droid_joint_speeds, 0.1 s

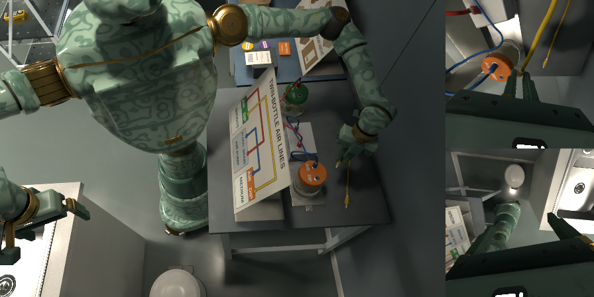R joints 130 61 -110 115 -107 117 -168, 372 -294 1321, 0 0 -100, 0 -100 0, 110. L joints 48 81 -67 85 -97 75 -67, 385 496 1049, 11 -30 -95, 68 72 -15, 14. Torso joints 511. Base. Camera 657 16 1959, -45 13 -89, 36 93 -5

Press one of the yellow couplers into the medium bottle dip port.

[0.00, 0.00, 0.00, 0.01, 0.00, 0.00, 0.01, 0.00, 0.38, -0.30, -0.10, 0.09, -1.01, 0.88, 0.66, 1.00, 0.000, 0.000, 0.000, 0.00]
